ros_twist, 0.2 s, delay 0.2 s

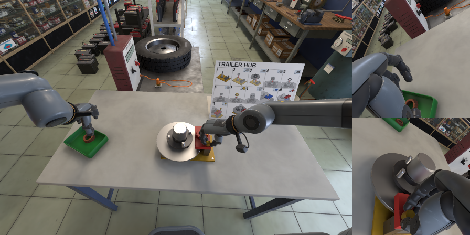R 437 -146 970, 0 0 -100, 55 83 0, 10, tips 17 33 123, 25 60 125, 6 59 124, -14 42 56. L 491 303 1037, 1 0 -100, -97 -26 -1, 29, tips 18 -16 108, 27 -78 109, 6 -44 75, -13 -40 66. Head -2 49. Camera 129 -3 1480, 66 -2 -75, -4 -100 0

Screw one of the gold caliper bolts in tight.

right_twist: {linear: {x: 0.002, y: 0.001, z: 0.000}, angular: {x: 0.01, y: 0.00, z: -0.03}}
right_gripper: {position: 0.015}
right_thumb: {thumb_x: 0.003, thumb_y: -0.012, thumb_z: 0.001}
right_index: {index_x: 0.000, index_y: 0.013, index_z: 0.001}
right_middle: {middle_x: 0.000, middle_y: 0.013, middle_z: 0.002}
right_ring: {ring_x: 0.000, ring_y: 0.000, ring_z: 0.000}
left_twist: {linear: {x: 0.000, y: 0.000, z: 0.000}, angular: {x: 0.00, y: 0.00, z: 0.00}}
left_gripper: {position: 0.029}
left_thumb: {thumb_x: 0.000, thumb_y: 0.000, thumb_z: 0.000}
left_index: {index_x: 0.000, index_y: 0.000, index_z: 0.000}
left_middle: {middle_x: 0.000, middle_y: 0.000, middle_z: 0.000}
left_ring: {ring_x: 0.000, ring_y: 0.000, ring_z: 0.000}
head: {pan: 0.00, tilt: 0.00}
